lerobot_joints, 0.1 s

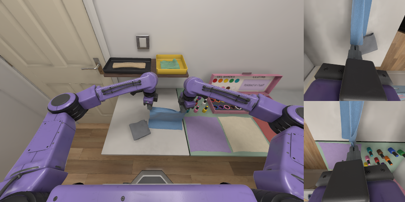R joints 94 50 82 105 -58 -102 -16, 496 -199 151, 0 0 -100, 98 20 0, 3. L joints 88 19 92 87 -56 -111 3, 507 12 169, 0 0 -100, -98 19 0, 2. Torso joints 749. Base. Head 0 50. Camera 127 0 681, 64 0 -77, 0 -100 0
{"right_j1.pos": 93.6, "right_j2.pos": 50.4, "right_j3.pos": 81.7, "right_j4.pos": 104.9, "right_j5.pos": -57.8, "right_j6.pos": -101.5, "right_j7.pos": -15.5, "right_grip.pos": 3, "left_j1.pos": 87.7, "left_j2.pos": 18.7, "left_j3.pos": 91.7, "left_j4.pos": 86.6, "left_j5.pos": -56.4, "left_j6.pos": -110.7, "left_j7.pos": 2.8, "left_grip.pos": 2, "t1.pos": 748.9, "forward.pos": 0.0, "left.pos": 0.0, "turn_left.pos": 0.0, "pan.pos": -0.1, "tilt.pos": 49.9}

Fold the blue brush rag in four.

{"right_j1.pos": 98.5, "right_j2.pos": 49.8, "right_j3.pos": 80.7, "right_j4.pos": 103.8, "right_j5.pos": -52.7, "right_j6.pos": -104.5, "right_j7.pos": -7.8, "right_grip.pos": 1, "left_j1.pos": 93.4, "left_j2.pos": 18.0, "left_j3.pos": 90.4, "left_j4.pos": 84.9, "left_j5.pos": -50.1, "left_j6.pos": -112.7, "left_j7.pos": 10.6, "left_grip.pos": 2, "t1.pos": 748.9, "forward.pos": 0.2, "left.pos": 0.0, "turn_left.pos": 0.0, "pan.pos": -0.1, "tilt.pos": 49.9}
